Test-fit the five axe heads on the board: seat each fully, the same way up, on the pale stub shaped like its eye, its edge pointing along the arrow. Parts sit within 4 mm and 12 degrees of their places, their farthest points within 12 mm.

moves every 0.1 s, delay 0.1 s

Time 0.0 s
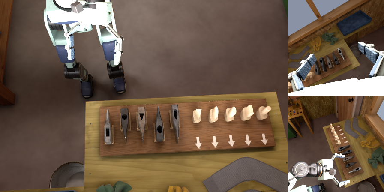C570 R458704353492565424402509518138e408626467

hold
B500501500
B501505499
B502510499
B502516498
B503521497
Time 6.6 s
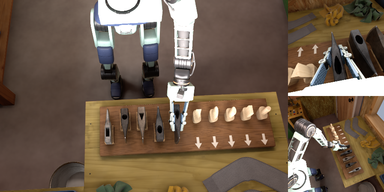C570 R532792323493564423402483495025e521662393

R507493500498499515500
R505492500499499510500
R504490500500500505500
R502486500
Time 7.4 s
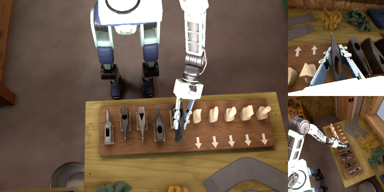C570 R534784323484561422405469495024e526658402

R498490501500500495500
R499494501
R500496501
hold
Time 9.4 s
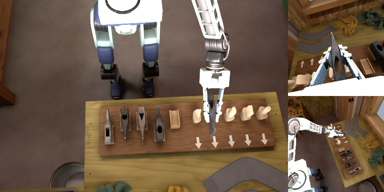C570 R564763324501561421400497497024e521648411

R523511503
R513511502
R505508501
R501503501501500499500
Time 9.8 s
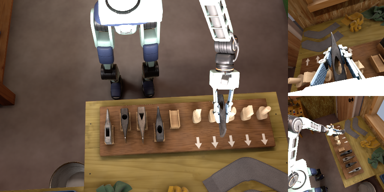C570 R574769325502560420400499496024e528655409

hold
hold
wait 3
R498497502
hold
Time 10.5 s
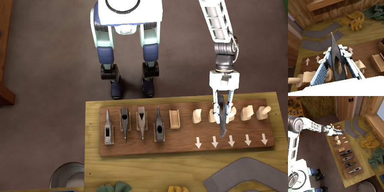C570 R574770325503560420400500496024e529655409

R499496501
hold
hold
R499500502
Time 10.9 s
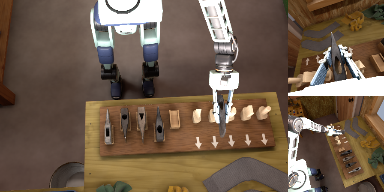C570 R573770325503560420400499496024e528655409

R499503502
R500506502500499500500
R500506502
R499505502500500499500
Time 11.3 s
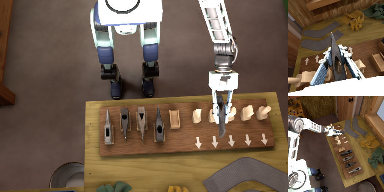C570 R574772325503560420400500496024e530657408

R499503501
R499503502
R500503502
R500504503
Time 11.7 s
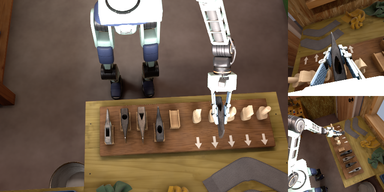C570 R573775325504560420400501496024e531659407

R499508504
R499509504
R499510504
hold
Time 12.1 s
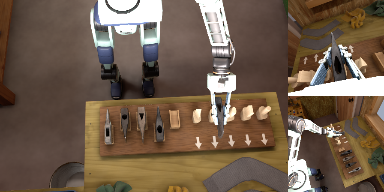C570 R573777325504560420400501496024e532660406

hold
R499503505
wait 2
R499506505
R499509505
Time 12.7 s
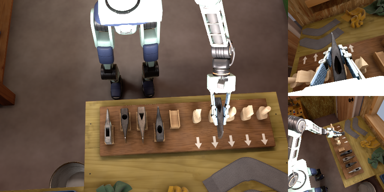C570 R573778325504560420400501496024e532661406

R499514504
R499519504
R499522504
R499523503
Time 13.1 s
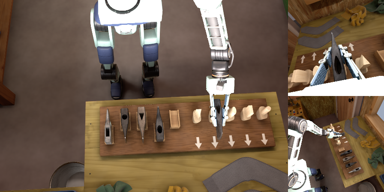C570 R574784325504560420400501496024e534665404

R499519503
R499517504
R499514504
R499512504
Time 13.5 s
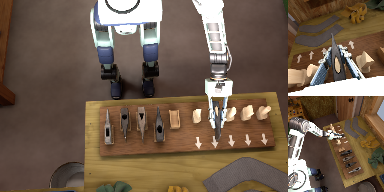C570 R574789325503559419400501496024e537670403

hold
hold
R499505503
R499504501501500501515
R499502501
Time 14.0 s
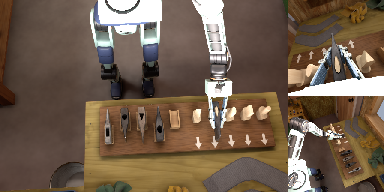C570 R574789325504559419400501496024e537669403

R499500501
R499494504
R499489507
R500479513
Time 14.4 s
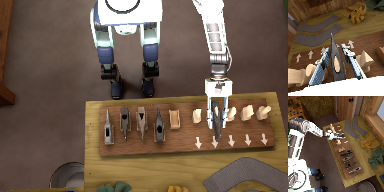C570 R573788326503559420400500496041e536667404

R499469517
R496461520501503500500
R490459519501508500500
R484466511503518500500
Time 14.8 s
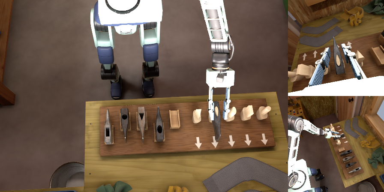C570 R572776332502560420400500498041e532658410

R479476504505527500500
R477485500506533499500
R478492498506534498500
R479495496506534497500
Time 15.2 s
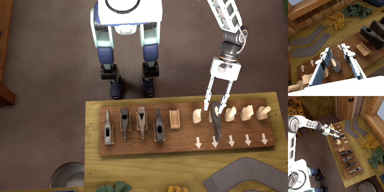C570 R563763335472566430408501538041e529654411

R479497496506534497500
R480498496505533496500
R480498495504533495506
R479498494503533495500
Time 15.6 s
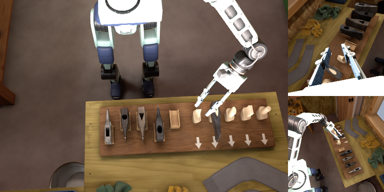C570 R554762334447573457438500578041e530662402

R479499493503534495500
R481501493502533494500
R481501493501533494500
R481501494500533494500
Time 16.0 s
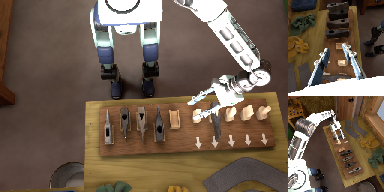C570 R546762331440580490484500599047e527672391

R481501494499533494500
R481501493499533494500
R482502493498533494500
R482503493497533494500
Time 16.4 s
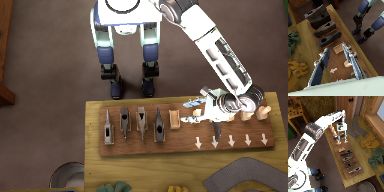C570 R537762328450585518534500594047e520678382

R482503494497532495500
R481504493496533495500
R482505493495533495500
R483505493495533496500
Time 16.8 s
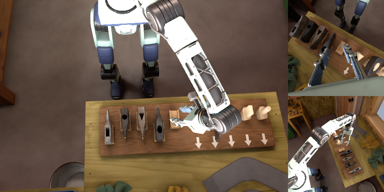C570 R530764325467589532571500571047e512678377

R482506493495533497500
R481509492494532497500
R479512491494529498500
R479516491496522499500
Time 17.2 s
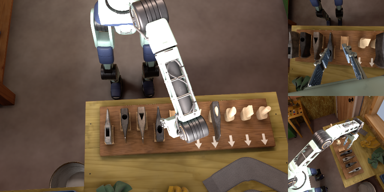C570 R523767322489593535596500529047e501673375

R482520492497514500500
R488517495498506500500
R493512498499502500500
R497506499
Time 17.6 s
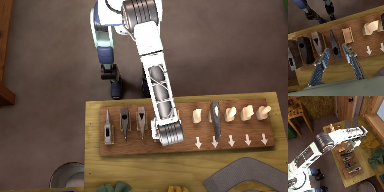C570 R515774319498595533600500505047e495672374

hold
hold
hold
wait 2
R501500500
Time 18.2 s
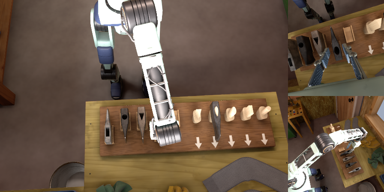C570 R514775319498595532600500505047e494673374

hold
hold
hold
R500503501
R499507502
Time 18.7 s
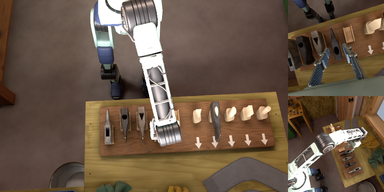C570 R514776319498595532600500505047e495673374

R499512504
R498517506500499500500
R498521507
R499523507
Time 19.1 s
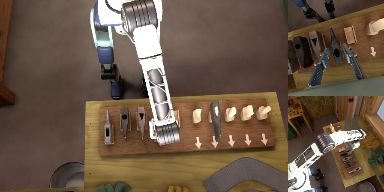C570 R514783321498595533600500506047e495674373

R500521505
R500517505
R500512503
R500507502500500500460
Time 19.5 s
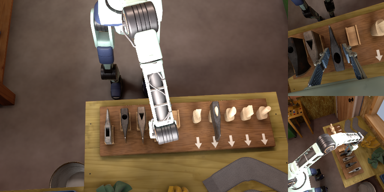C570 R514791323498595532600500506047e495677372

R500503501500500501460
R501500501500500503460
R502498500500500505462
R503497500500500508500
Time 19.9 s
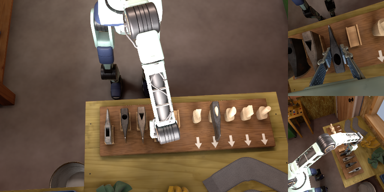C570 R514791323494594533600504506030e497678372

R504495500499500512500
R505495500499500514500
R506495500499500514500
R505495500499500513500
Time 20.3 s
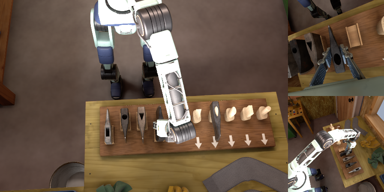C570 R515791324479592532598521505030e505680373

R504493499499500510500
R503491499499500505500
R501486499
R499483501500500499500
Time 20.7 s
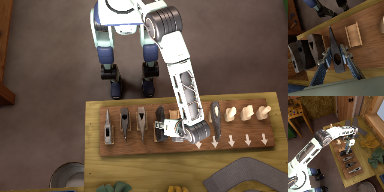C570 R517789323467589531594533505030e512685374

R498481501500500497500
R499478500501500495500
R498481499501500495500
R498487499500500496500
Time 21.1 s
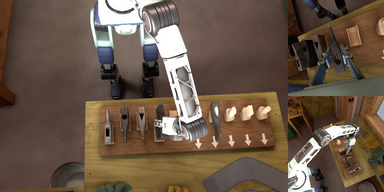C570 R516781323473591531596526505030e508678376

hold
R501495500
hold
hold
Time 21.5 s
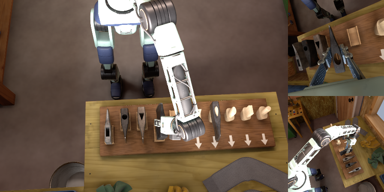C570 R516780323475592531597525506030e507676376

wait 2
R500497501
R499497501
hold
R500496500
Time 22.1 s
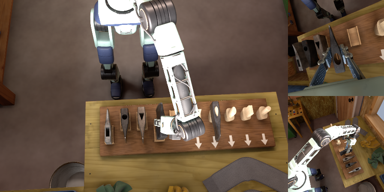C570 R516780323475592531597525505030e507676376

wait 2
R500491500
R501484500
R506473501
R512466502500498500500
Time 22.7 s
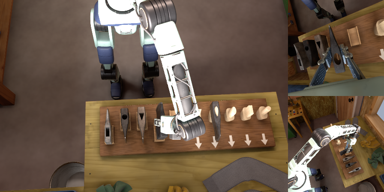C570 R516778323475592531597525505030e507675377

R522465503501491499500
R529469503501482499500
R530478504501475499500
R525485503502472498500
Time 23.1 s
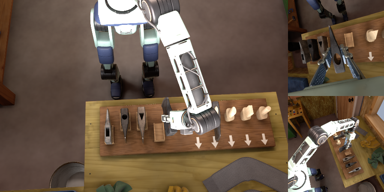C570 R526764324470592527594523524030e512670382

R520491503502471498500
R519493501502470498500
R520493503503470498500
R520493502503471499500
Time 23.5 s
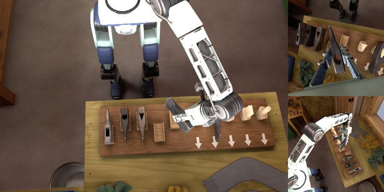C570 R536761325464592515575519564030e516667386

R520495503503471499500
R520495502502471499500
R520495503502470499500
R520496503503470500500
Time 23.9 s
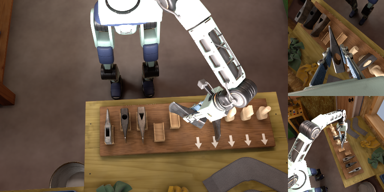C570 R544761326461592501540516590030e519664390

R520497503503471500500
R521496502503471500500
R520495502502471501500
R521496503502470501500
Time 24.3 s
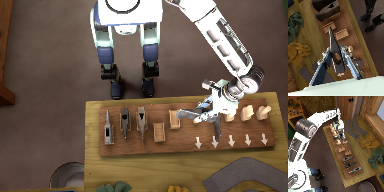C570 R553760327463592488495511599030e521662394

R521496503502470501500
R520496503502471502500
R520497504502471502500
R521497504502470502500
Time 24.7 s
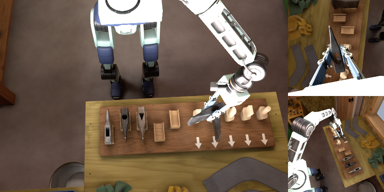C570 R561761328469592476457509590030e521660396

R520496503502470502500
R519497503501471502500
R520498503501470502500
R521497504500471503500
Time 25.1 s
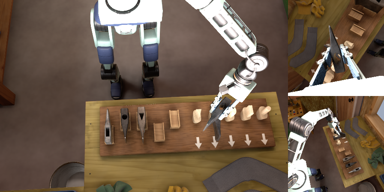C570 R571761329481592465418504557030e519656398

R521497503500471503500
R522499504500471502500
R524501504500473502500
R527503505500476502500
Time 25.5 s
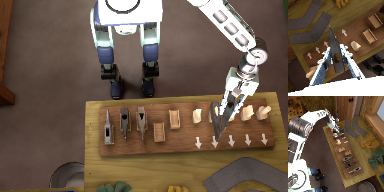C570 R580762330494591459401501516030e518656397

R527507504500484501500
R522509504499491500500
R513508503
R505504502
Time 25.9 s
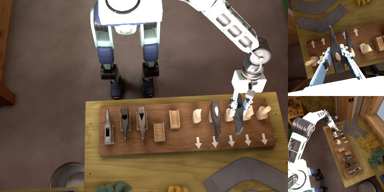C570 R591767331501591458400499494030e521660396

R500500501500500500500
R499497501
hold
hold
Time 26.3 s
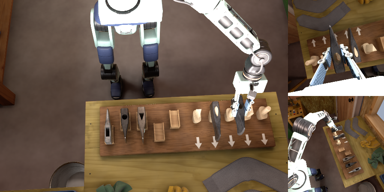C570 R591769331501591458400499495030e522661395

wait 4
R500495501
hold
hold
R499496501
R499497501
R499499502498499500500
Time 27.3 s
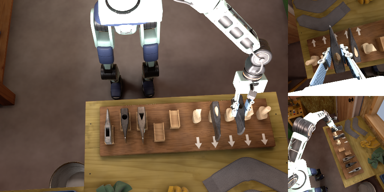C570 R591768331501591458400499495030e522661395

R499501503497499499500
R499502504496500499500
R499502503497500499500
R499504503498500500500
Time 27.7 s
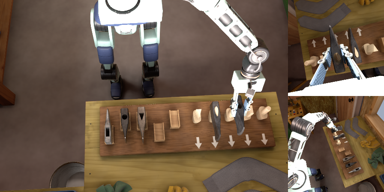C570 R591770332502589454400499494030e523660397

R499504502
R500504503
R499503502
R499503502
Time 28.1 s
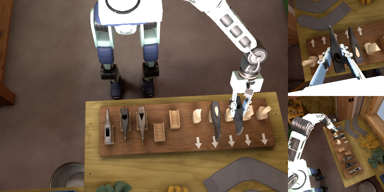C570 R591774333502588453400499494030e524661398

R499508503
R499516503
R499523503
R499529503
